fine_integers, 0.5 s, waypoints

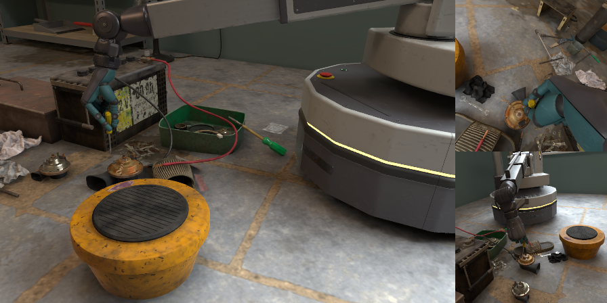R 764 -209 162, -40 24 -89, 91 -4 -42, 0, tips 17 47 120, 27 60 122, 5 40 117, -8 29 64, -17 31 56. Camera 793 685 517, -31 -84 -45, -94 34 3
76374,-20881,16159,-19779,-17953,1814,0,1688,4717,12037,2678,6019,12243,500,3979,11670,-780,2856,6397,-1695,3065,5641

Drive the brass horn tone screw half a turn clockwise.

76538,-20461,16087,-19943,-17046,1599,0,1482,5834,11436,2262,4688,11858,594,5109,12299,-792,2926,6308,-1609,3077,5801
